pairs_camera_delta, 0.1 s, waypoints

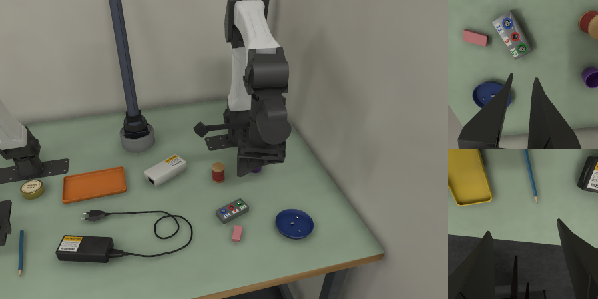R -451 159 706, -1 78 62, 95 -19 25, 75. L 37 44 856, -1 79 61, 11 -61 79, 24. Camera 684, 0 -79 -61

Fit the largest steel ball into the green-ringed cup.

done
